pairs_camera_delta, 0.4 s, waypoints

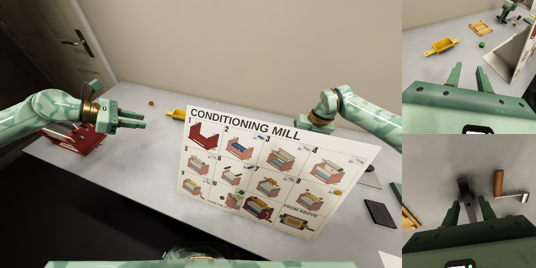R 421 30 577, 0 65 76, 93 28 -24, 44. L -209 -45 466, 76 11 64, 39 71 -59, 34. Base. Head 0 50. Camera 487, 0 -64 -77

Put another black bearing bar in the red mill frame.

R: position x=+0 y=+0 z=-1 rotation rx=+0.0 ry=-0.2 rz=-0.2 grip=-44 | base forward=+0 left=+0 turn_left=+0.0 | head pan=+0.0 tilt=-0.1
